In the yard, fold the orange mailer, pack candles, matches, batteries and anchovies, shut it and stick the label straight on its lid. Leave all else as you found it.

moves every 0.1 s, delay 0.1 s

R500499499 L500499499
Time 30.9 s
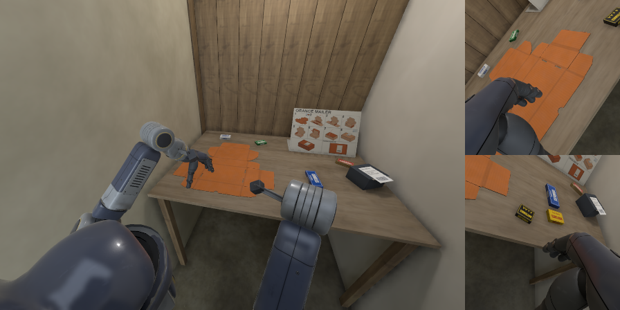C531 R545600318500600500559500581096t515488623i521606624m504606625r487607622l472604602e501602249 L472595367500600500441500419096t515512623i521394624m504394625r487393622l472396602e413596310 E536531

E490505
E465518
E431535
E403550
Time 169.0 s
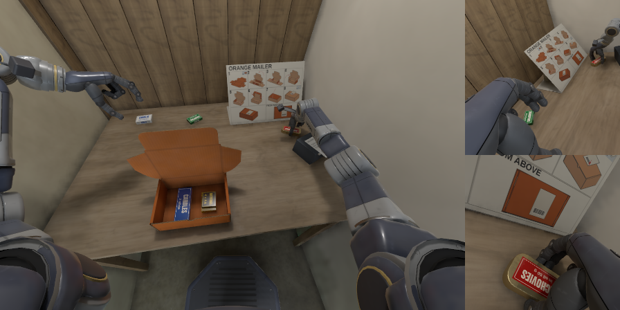C550 R582639413500600500533500594046t515513625i524574626m506574626r490541566l479539560e580584309 L423567356543590503447528420062t515492624i524415626m506415626r490460566l479461559e383576274 E500550

Rt500504499i499499499m500499499
Rt500510499i499498499m500498499r500500498l500501498
Rt501515498i499497499m500497498r500500497l501500497
Rl501500497
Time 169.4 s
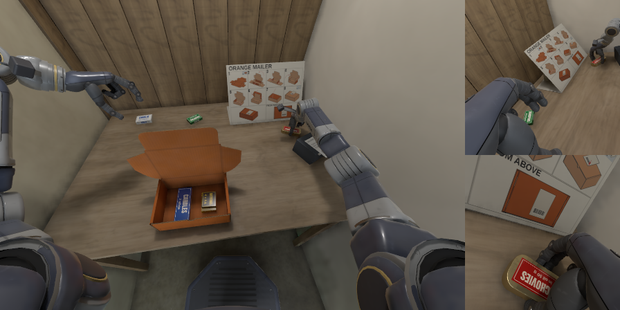C550 R582639413500600500533500594044t515515624i524574625m506574625r490541564l479539558e580584309 L423567356543590503447528420062t515492624i524415626m506415626r490460566l479461559e383576274 E500550

Ri500493499m500493498r500500497l501501497
Rr500500497l501500497
Rr500500497l500500498
Rr500500497l500500498
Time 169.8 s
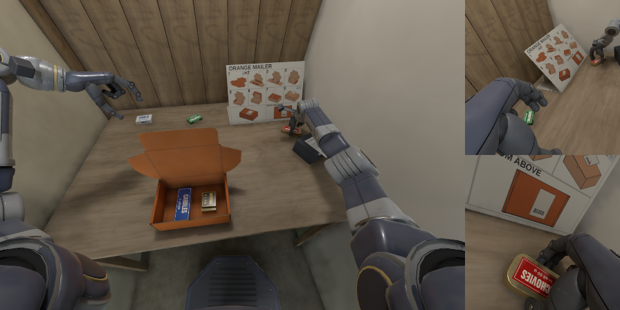C550 R582639413500600500533500594044t515515624i524573625m507574625r490540561l479539554e580584309 L423567356543590503447528420062t515492624i524415626m506415626r490460566l479461559e383576274 E500550

R500498498
R501498498r500501497l500501498
hold
hold
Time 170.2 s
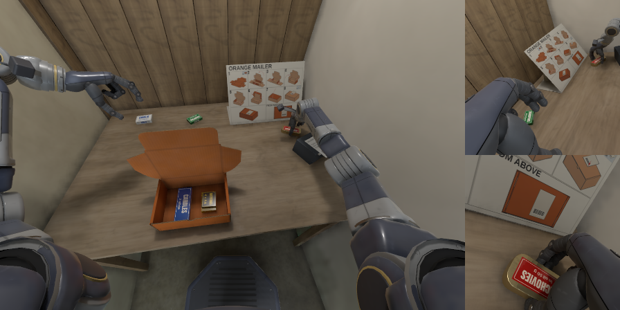C550 R582639413500600500533500594044t515515624i524573625m507574625r491541557l479540552e580584309 L423567356543590503447528420062t515492624i524415626m506415626r490460566l479461559e383576274 E500550

Rr499501499l500501499
hold
R500489498e503494501
R500473498r500501499l500501499e507489500
R501458498e508484502
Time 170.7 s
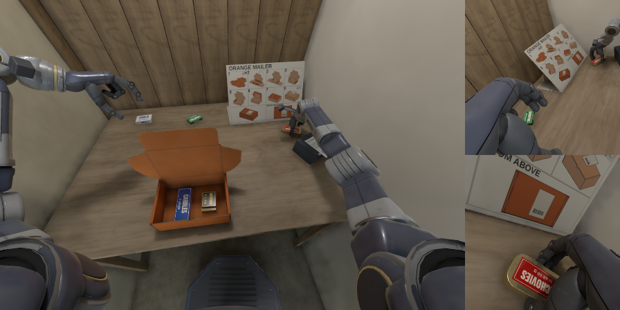C550 R583636413500600500533500594044t515515624i524573625m507574625r490542557l478541551e582581309 L423567356543590503447528420062t515492624i524415626m506415626r490460566l479461559e383575274 E500550

R500448498e506479503
R497448491500497500500e512484499
R490454480500493500500e520494492
R485469467500488500500e528506484
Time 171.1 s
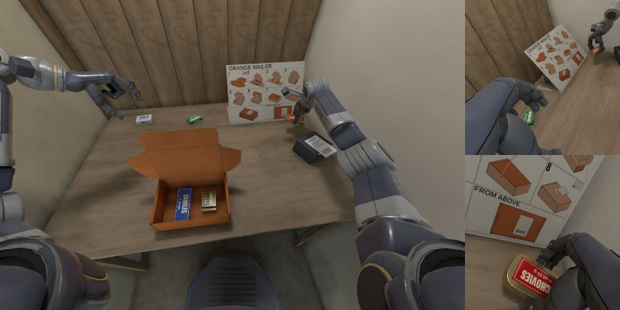C550 R581615411500600500530500595044t515515624i524573625m507574625r490543556l478542551e589576307 L423567356543590503447528420062t515492624i524415626m506415626r490460566l479461559e383576274 E500550

R480485457500484500500
R477497450499481500500
R475500449499479501500
R474501449499477501500
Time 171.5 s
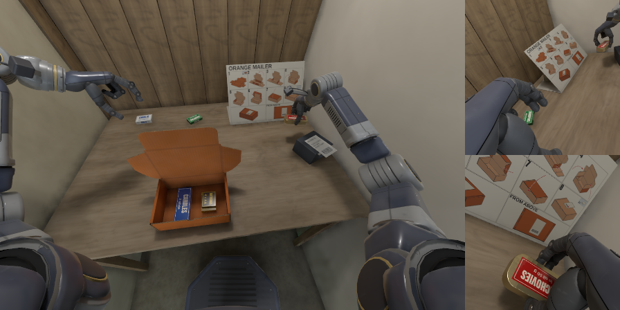C550 R571609390500600501502499600044t515515624i524573625m507573625r490543556l478542551e601585296 L423567356543590503447528420062t515492624i524415626m506415626r490460566l479461559e383575274 E500550

R474501449499475501500e516518474
R474500449499473501500e514514476
R475500449499472500500
R475501449499471500500
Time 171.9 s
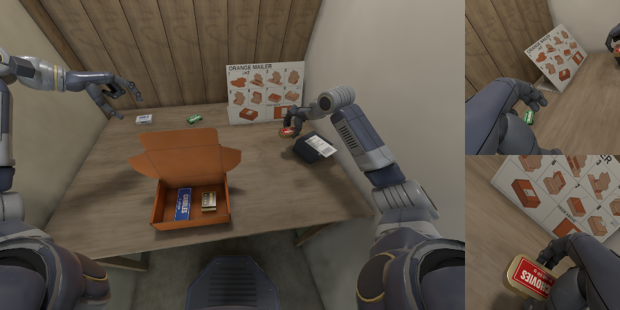C550 R561609371500600501469499595044t515515624i524573625m507573625r490543556l478542551e607593285 L423567356543590503447528420062t515492624i524415626m506415626r490460566l479461559e383576274 E500550

R474501449499471501500
R474500449499471501500e504511484
R474500449500471501500e503508486
R474500449500471501500
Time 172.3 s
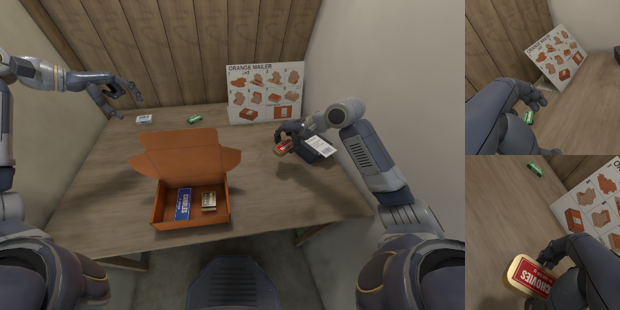C550 R550609350500600501433500574044t515515624i524573625m507573625r490543556l478542551e609598278 L423567356543590503447528420062t515492624i524415626m506415626r490460566l479461559e383576274 E500550

R474500449499471501500
R474500450499472500500
R473500451499474500500
R467500457499475501500e494502508
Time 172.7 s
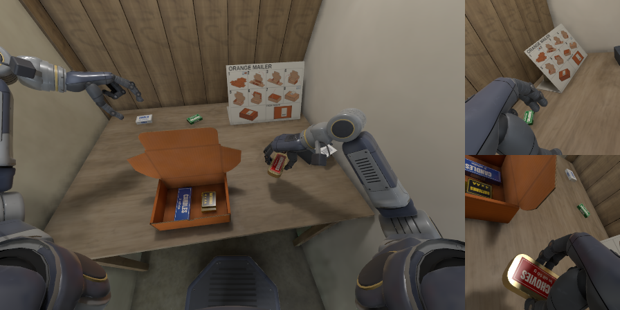C550 R539609328501600501408500540044t515515624i524573625m507573625r490543556l478542551e608602275 L423567356543590503447528420062t515492624i524415626m506415626r490460566l479461559e383576275 E500550

R458500467499476501500e489497521
R450499478499478500500e481493534
R446499487500481500500e474490540
R445499492500485501500e469490540
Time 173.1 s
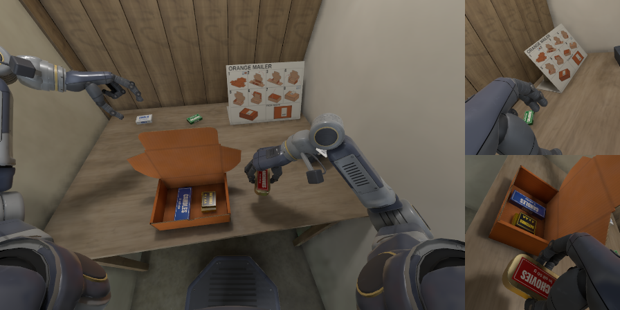C550 R520609316501600500400501507044t515515624i524573625m507573625r490543556l478542551e600599288 L423567356543590503447528420062t515492624i524415626m506415626r490460566l479461559e383576275 E500550

R445500493500489501500e466490537
R446499493500493501500
R446499493
R446499493
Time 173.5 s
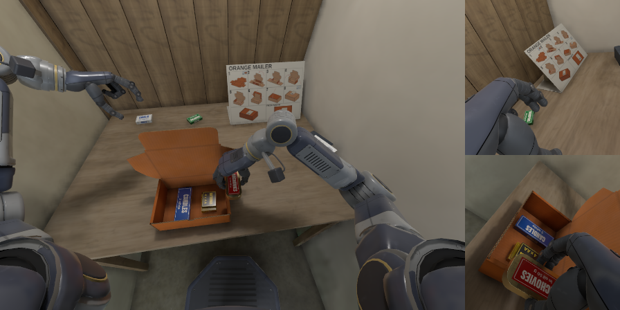C550 R493609313500600500400500492044t515515624i524573625m507573625r490543556l478542551e585594303 L423567356543590503447528420062t515492624i524415626m506415626r490460566l479461559e383575274 E500550

R445499493
R445499494e456488519
R446499494e456486516
R451507495e460493509
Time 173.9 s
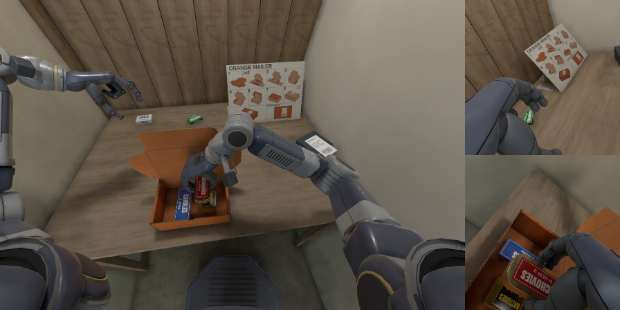C550 R472609310500600500400500492044t515515624i524573625m507573625r490543556l478542551e565589311 L423567356543590503447528420062t515492624i524415626m506415626r490460566l479461559e384576274 E500550

R459522496e468504501
R473536497e481514494
R489545499e496521490
R499543500
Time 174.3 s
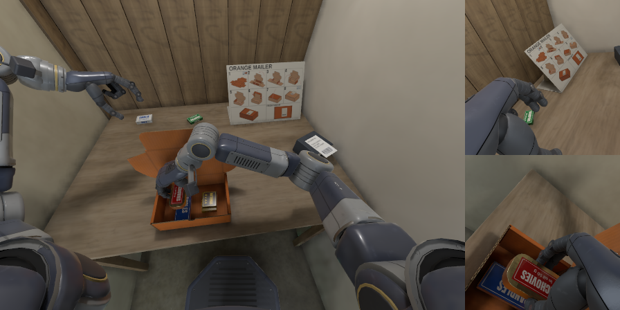C550 R456620309500600500400500492044t515515624i524573625m507573625r490543556l478542551e556593310 L423567356543590503447528420062t515492624i524415626m506415626r490460566l479461559e384576275 E500550

R502534500
R502521499
hold
hold
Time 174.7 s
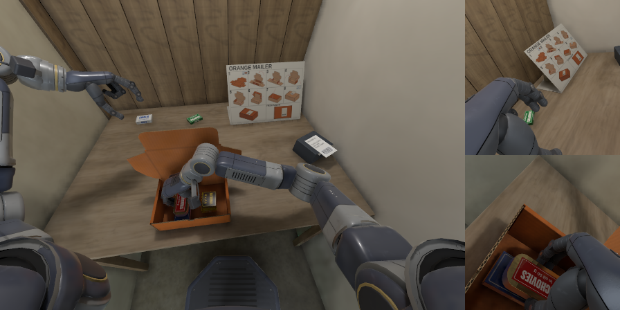C550 R456633309500600500400500492044t515515624i524573625m507573625r490543556l478542551e558599307 L423567356543590503447528420062t515492624i524415626m506415626r490460566l479461559e384575275 E500550

hold
R501499500
Rt501506500i499497500m500497500
R501498499t500501500i500499500m500499500
R501497499t500499500i500501500m500501500
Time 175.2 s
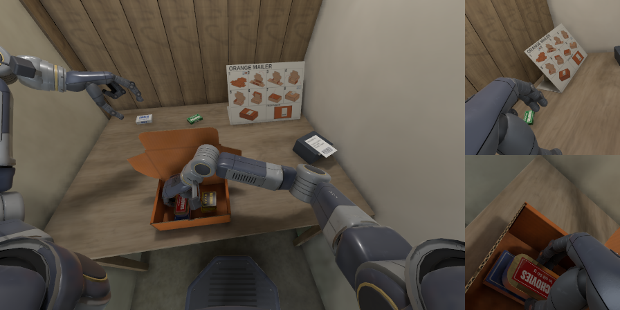C550 R456633309500600500400500492045t516514624i524574626m507574626r490543556l478542551e558599307 L423567356543590503447528420062t515492624i524415626m506415626r490460566l479461559e384575275 E500550

R501496499t500498500i500503500m500503500
R501487499t500497500i500504500m500504500
R502472498t500492500i500510500m500510500r500499502l500499501
R503462497t500494500i500510500m500510500r500497503l501497503
